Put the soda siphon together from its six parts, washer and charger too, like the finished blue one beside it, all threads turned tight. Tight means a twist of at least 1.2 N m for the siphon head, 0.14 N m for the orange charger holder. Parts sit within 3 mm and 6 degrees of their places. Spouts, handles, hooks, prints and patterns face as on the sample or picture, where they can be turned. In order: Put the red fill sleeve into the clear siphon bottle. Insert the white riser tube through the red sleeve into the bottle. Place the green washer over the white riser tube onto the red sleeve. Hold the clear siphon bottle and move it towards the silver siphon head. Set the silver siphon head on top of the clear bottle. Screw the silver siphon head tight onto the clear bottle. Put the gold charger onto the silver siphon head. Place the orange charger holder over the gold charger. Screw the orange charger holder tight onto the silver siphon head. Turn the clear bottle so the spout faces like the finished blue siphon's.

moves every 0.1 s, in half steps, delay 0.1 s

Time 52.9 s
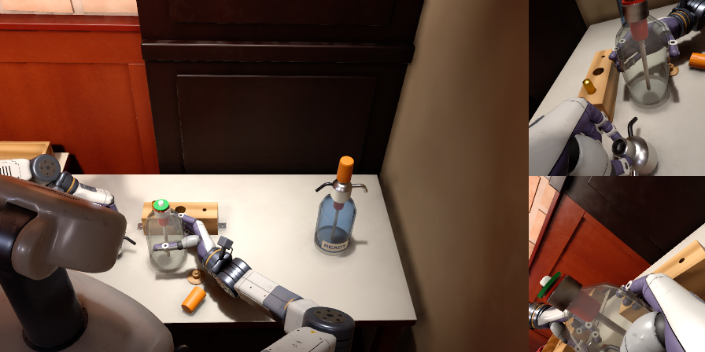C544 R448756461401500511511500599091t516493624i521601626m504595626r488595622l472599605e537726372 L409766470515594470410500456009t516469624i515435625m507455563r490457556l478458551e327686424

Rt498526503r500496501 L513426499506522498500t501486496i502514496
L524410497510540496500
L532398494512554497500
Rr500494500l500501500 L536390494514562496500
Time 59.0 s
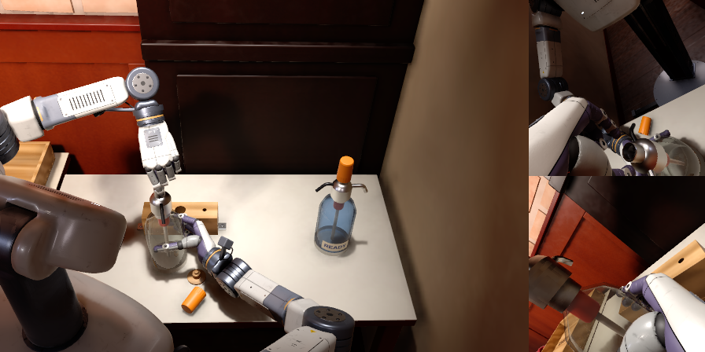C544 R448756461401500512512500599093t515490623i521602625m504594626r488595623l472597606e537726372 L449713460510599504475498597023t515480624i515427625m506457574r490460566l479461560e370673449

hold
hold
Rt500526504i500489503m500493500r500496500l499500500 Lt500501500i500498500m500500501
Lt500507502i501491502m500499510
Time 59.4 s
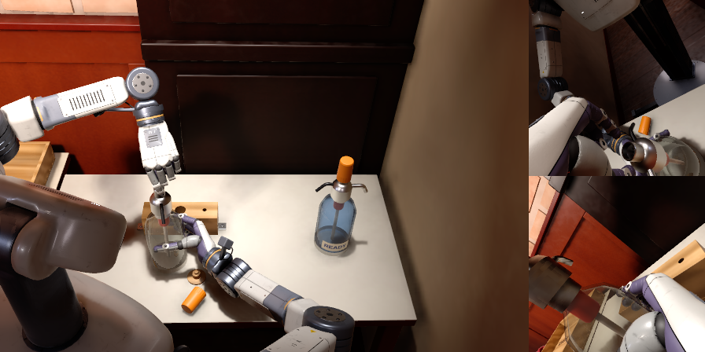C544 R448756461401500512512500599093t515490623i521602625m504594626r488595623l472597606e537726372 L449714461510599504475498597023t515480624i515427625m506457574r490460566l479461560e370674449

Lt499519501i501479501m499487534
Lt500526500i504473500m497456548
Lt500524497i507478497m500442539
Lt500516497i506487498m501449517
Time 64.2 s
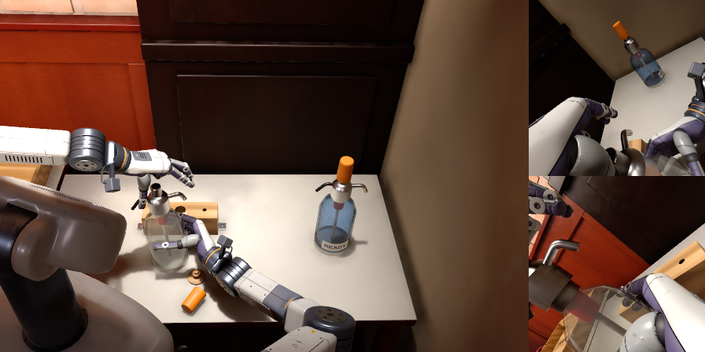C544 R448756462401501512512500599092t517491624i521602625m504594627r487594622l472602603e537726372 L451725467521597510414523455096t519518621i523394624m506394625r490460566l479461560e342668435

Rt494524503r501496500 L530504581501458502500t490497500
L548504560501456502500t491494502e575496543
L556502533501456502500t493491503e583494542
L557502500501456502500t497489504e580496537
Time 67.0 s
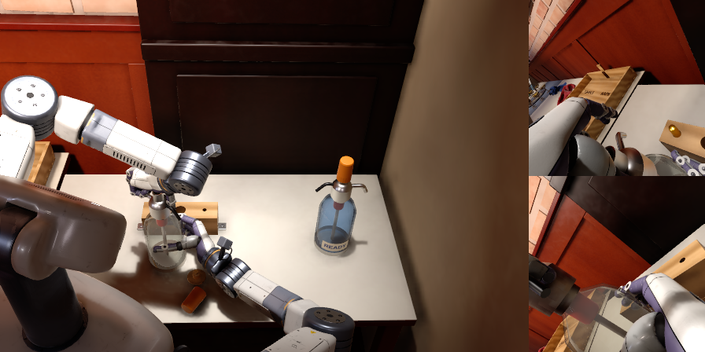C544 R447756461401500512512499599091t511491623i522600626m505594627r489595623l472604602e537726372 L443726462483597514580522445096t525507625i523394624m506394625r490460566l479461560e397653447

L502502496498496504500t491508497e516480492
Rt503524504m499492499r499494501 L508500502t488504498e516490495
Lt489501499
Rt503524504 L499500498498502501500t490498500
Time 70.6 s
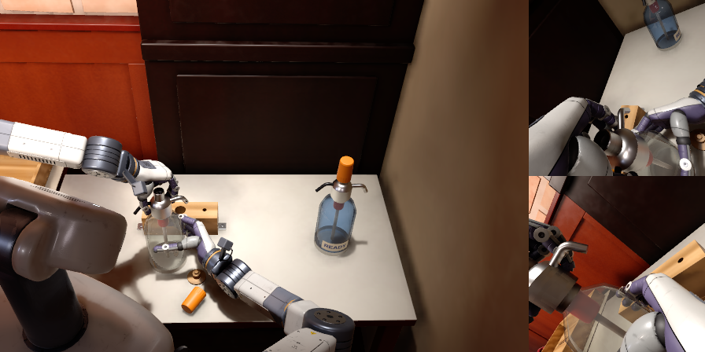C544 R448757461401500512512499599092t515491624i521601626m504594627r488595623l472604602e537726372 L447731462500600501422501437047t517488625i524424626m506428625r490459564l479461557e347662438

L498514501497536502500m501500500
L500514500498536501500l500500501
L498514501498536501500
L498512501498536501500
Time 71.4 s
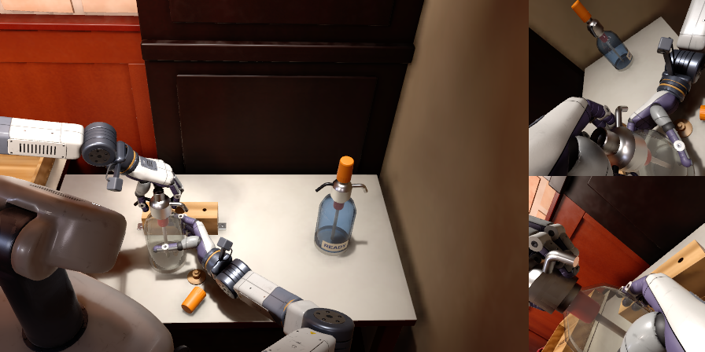C544 R448757461401500512512499599092t515491624i520601626m504594627r488595623l472604602e536727372 L448733462501600502403501476048t517489625i524424626m506428625r491459565l478461559e347665438

L499512498497530499500e509510506
Le504502502
L498510497497508502500
hold
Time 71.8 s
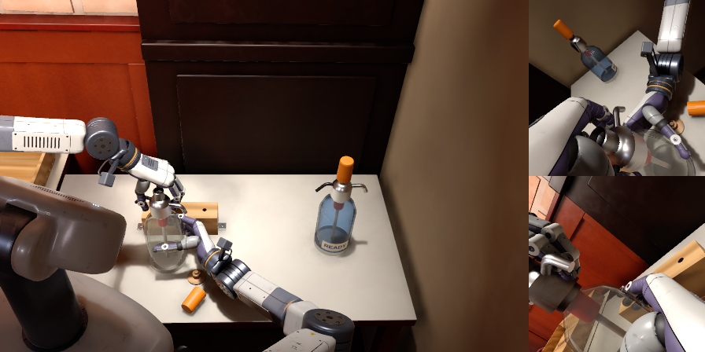C544 R448757461401500513513499599093t515490624i520602625m504595627r487595622l472604602e537727371 L448733463502600501400502493049t521490625i522424626m507428625r491459565l478461559e348666439

L499512498
L499512498498506501500
L499512498498516501500
L499512498498526501500
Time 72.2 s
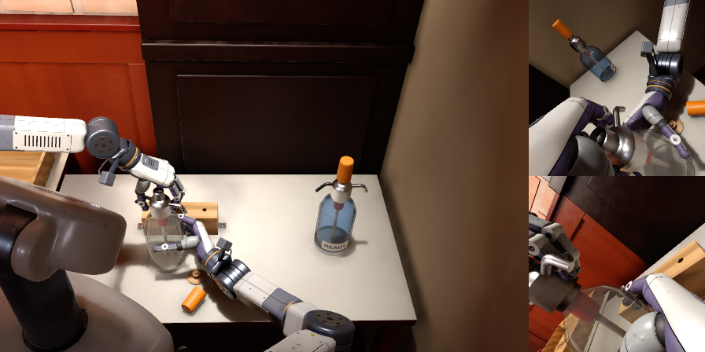C544 R448757461401500513513499599093t515490623i520602625m504595626r487596622l472604602e537727371 L448733463501600501400501494050t521490625i522424626m507428625r491459565l478461559e348666439

L501512497497532502500
L501512497497534502500
L501512497497536502500
Rt502524504i501491502m500490500r500494501 L501512494498536501500
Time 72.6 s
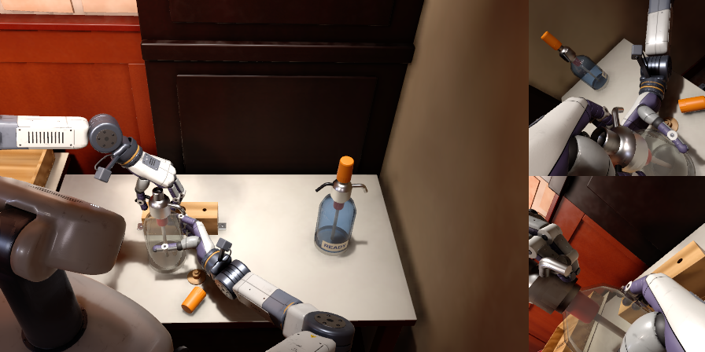C544 R448757462401500514514499599092t516491624i520601626m504595626r487596622l472604602e537728371 L448733463501600501401501511051t526492624i521425626m507428625r491459565l478461559e350669441

L501512494498536501500
L503512493498538501500t487497500i504498500m500497500
L503512493497540502500i504492500m500489500
L503512493497538502500
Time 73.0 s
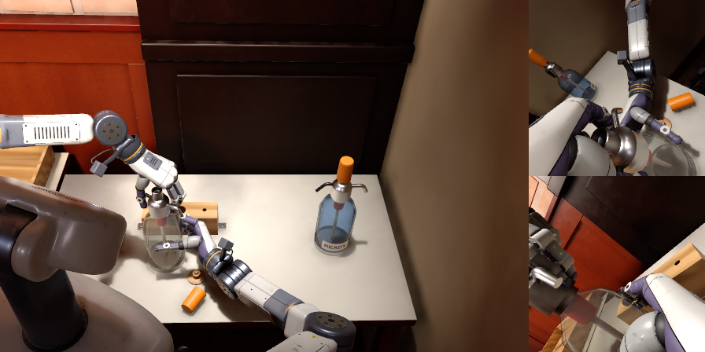C544 R449757462401500515515499599092t516490624i521599626m504595627r487595623l472604602e537728370 L448733463501600501404501527052t528493624i520426626m506427625r491459565l478461559e351671442

Rt500525503i500495501
L502512492498518501500
hold
hold
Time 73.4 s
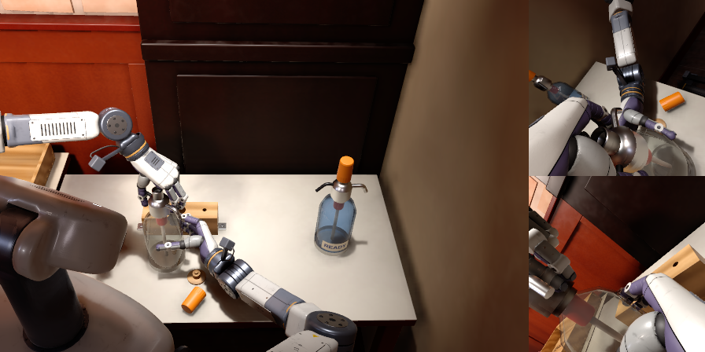C544 R450757462401500515515499599091t517490624i521599626m504594626r487594623l472604602e537727370 L449733463501600501408501539057t528492624i519423626m507417626r491459565l478461559e353672443

R485500498498492501500t498525503m500492500
hold
R486500497
L501512494497514502500
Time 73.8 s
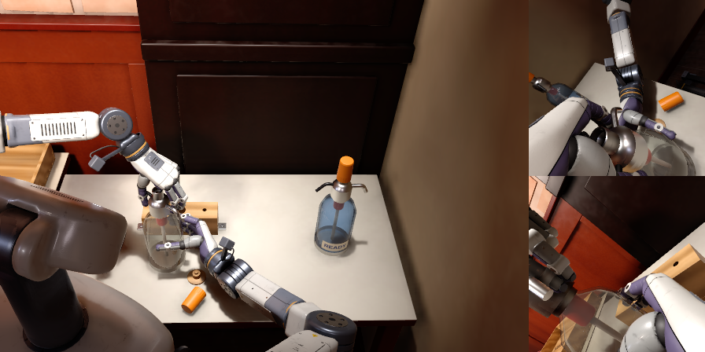C544 R450757462401500514514500599091t516490624i521598626m504594626r487594623l472604602e537727371 L449733463501600501408500540057t527492624i519423626m507417626r491459565l478461559e354672443

L501512494497524502500e521504510
L503514493498532501500e530502514
Rt498529504i500492502m500487500 L503514493498536501500e530506514
L503514493498536501500
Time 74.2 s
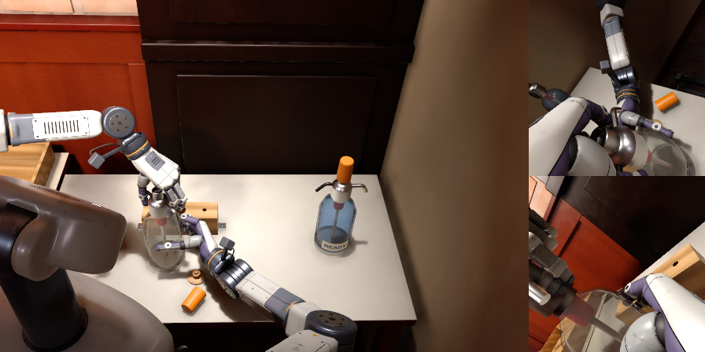C544 R450757462401501515515500599090t516491624i521597627m504595626r487594623l472604602e537727371 L449733463501600501413500549057t529492624i519422626m507417625r491459565l478461559e356672444

L503514493497538502500
L502514492497538502500
L502516492497540502500
L502516492498540501500
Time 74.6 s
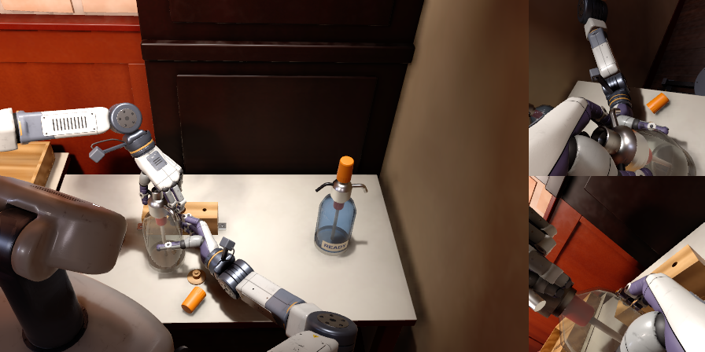C544 R450757462401501515515500599089t516492624i521596627m504595625r487594623l472604602e538727370 L449733463501600501422500563057t535492623i518423625m506417626r491459565l478461559e360673446

L502516492498542501500
L502518492497536502500
L504518491497528502500
hold
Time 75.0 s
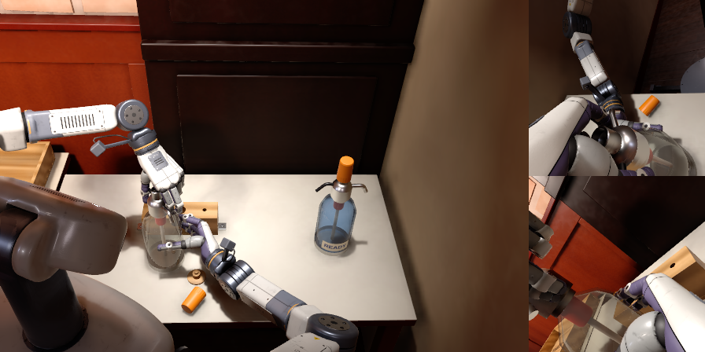C544 R451757462401501516516500599088t515492624i521596627m504595625r487594623l472604602e538728370 L449733463501600501432500573057t536492623i518423625m506417626r491459565l478461559e363674447

hold
L498506497499482503500t487497501i504494500e491492496
L497494499498450504500t487498501r500500501
L494484502498430501500t489499501i503494500m500499500
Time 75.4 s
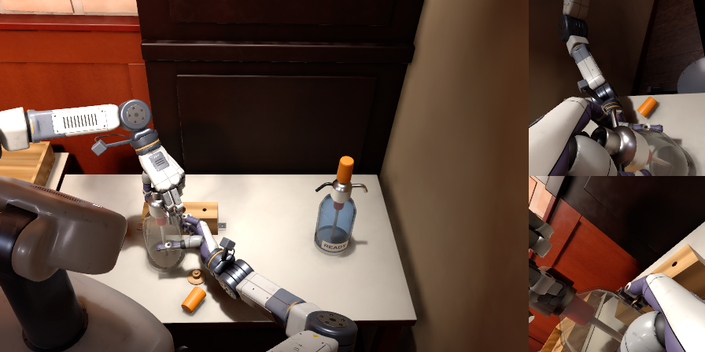C544 R450757462401501515515500599090t515491624i521597627m504595626r487595623l472604602e537727370 L449734463500600501430500572059t530493624i520422626m506417625r491459565l478461559e363674447

Rt498528503i500493501m501485500 L495472503499430498500t493499500i502496500m500498500l500500501e448474474
L497460502499454498500t493500500
L499450498t494499500
L502446499
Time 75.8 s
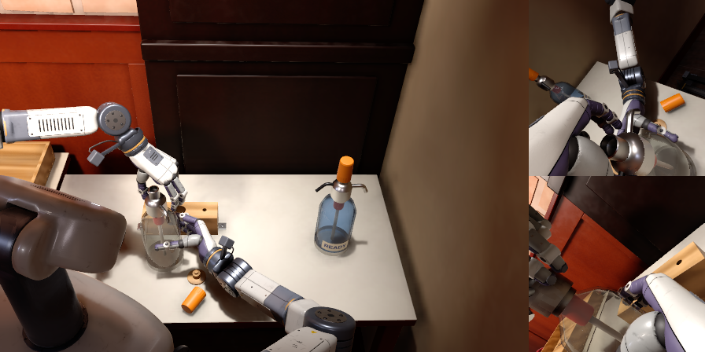C544 R449756462401500512512500599089t515492624i521597627m504596626r487596623l472604602e537726372 L448729463500600500406500535062t517492624i523415626m506415625r491459565l478461559e353669442

L500446500500500500500t499500500i500506500m500506500
L497442507500498500500i500512500m500512500
L490444518500494500500m500512500e500478496
L478454547500486500500t501496500i500500499m500501500e497482495
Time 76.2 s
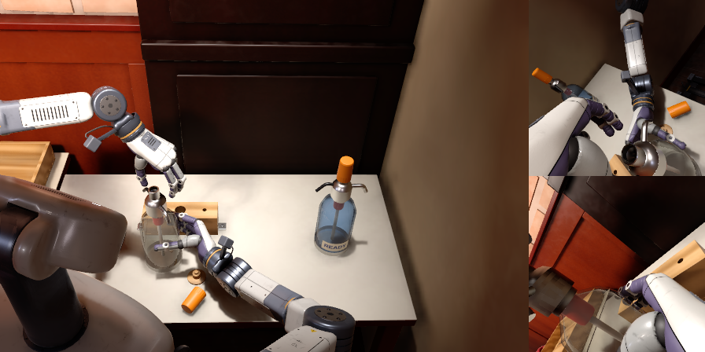C544 R448757462401500511511500599089t515492624i521597627m504596626r487596623l472604602e537726372 L448716464500600501406500533054t514492625i524423626m506423626r491459566l478461560e352665441

L467470575498478501500t501483498i500503499m500503498r500500499l501500498e494490494
L459490595498474501500t501491500i500504500m500503500r500500501l501500500e500500500
L458510598500472500500t500495500i500504500e502508503
L465548579500470500500t500497501i500503501l500500501e497518502
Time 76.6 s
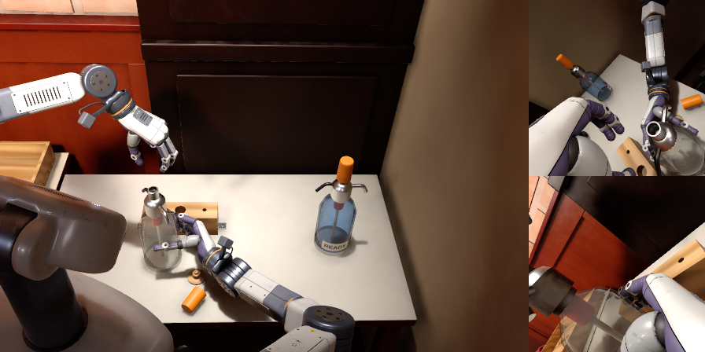C544 R448757461401500511511500599089t515492624i521597627m504596626r487596623l472604602e537726372 L442711476500600500402500521039t515481624i524426625m506427624r491459565l479461559e351663440

Rt500527503i499494501r501493501 L475582554500468500500t501490499i500503500m500503499r499500499l500500499e491526501
L487606527503468501500t500496500i500501500m500500499r499500500l499500500e488532500
L496612509503472501500m500499500l500500501e491534501
L500614500502474499500l500500501e494534502
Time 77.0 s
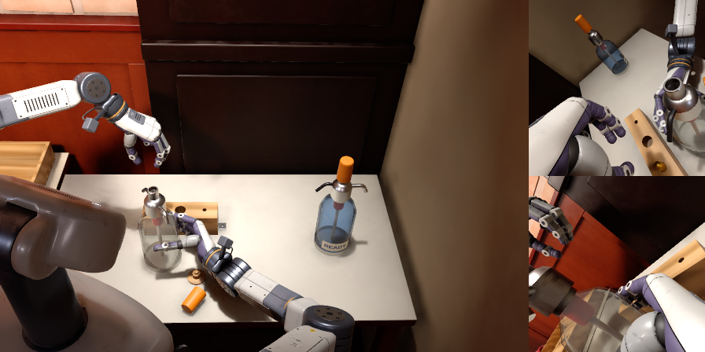C544 R448757462401500511511500599089t515492624i521597627m504596626r487596623l472604602e537726372 L437727489500600500400500497031t515476624i524429625m506430625r490459566l478461559e350670441

L502608499500476500500e499528503
L500586500500480500500t500501500e502522503
L502562499500486500500e505516504
L500532500e500506500
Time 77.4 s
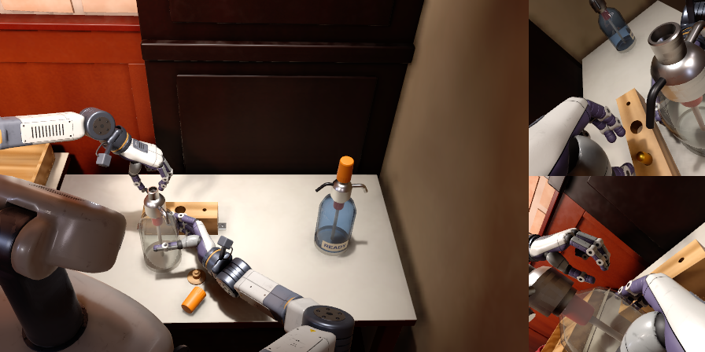C544 R448757461401500511511500599089t515492624i521597627m504595626r488596623l472604602e537726372 L437745489500600499401500483034t515477624i524429625m506428625r490459566l478461560e350674441

hold
hold
hold
hold
L500522500
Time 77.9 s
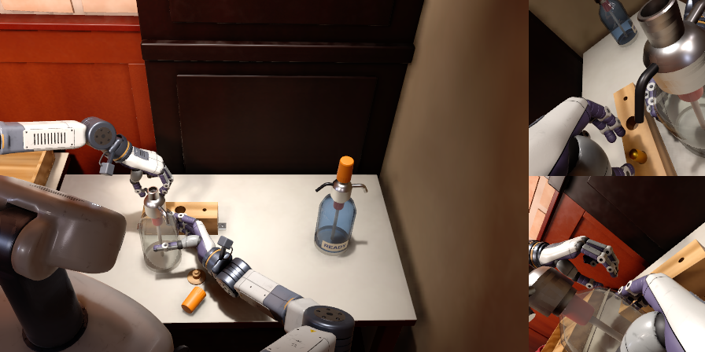C544 R448757461401500511511500599089t515492624i521597627m504595626r488596623l472604602e537726372 L437749489500600500402500480034t515478624i524429625m506428625r490459566l478461560e350675442

L500542500
L500548500
L501540502
L500534500
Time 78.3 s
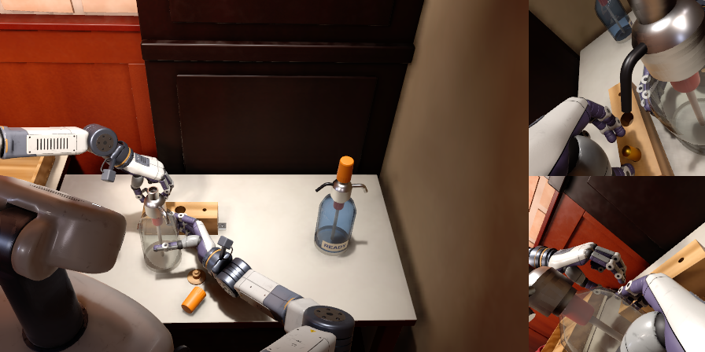C544 R448757461401500511511500599089t515492624i521597627m504595626r488596623l472604602e537726372 L437756489500600500402500480034t515478624i524429625m506428625r490459566l478461560e352679442

L500528500
L500518500
hold
hold
